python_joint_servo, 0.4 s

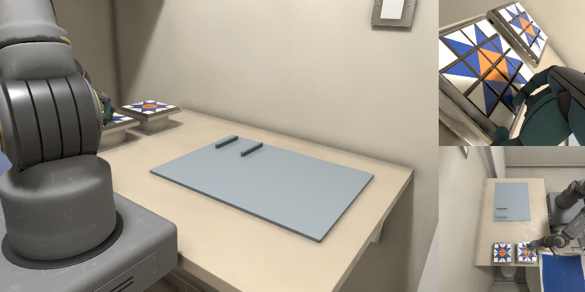R joints -75 23 -15 112 -48 36 99, 342 348 64, 0 0 -100, 100 1 0, 20, tips 14 17 91, 14 61 92, 5 38 53. Torso joints 572. Base. Camera -129 -400 346, 74 57 -36, 62 -78 3
arm.servo_j([-1.310, 0.408, -0.260, 1.954, -0.834, 0.633, 1.724])
arm.gripper.move(0.020)
arm.move_thumb(0.014, 0.017, 0.091)
arm.move_index(0.014, 0.061, 0.092)
arm.move_middle(0.005, 0.038, 0.053)
torso.move(0.572)
base.move(0.000, 0.000, 0.000)

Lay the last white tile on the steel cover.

arm.servo_j([-1.315, 0.227, -0.236, 2.008, -0.791, 0.748, 1.633])
arm.gripper.move(0.042)
arm.move_thumb(0.013, 0.000, 0.102)
arm.move_index(0.012, 0.080, 0.104)
arm.move_middle(0.005, 0.037, 0.060)
base.move(0.000, 0.000, -0.001)
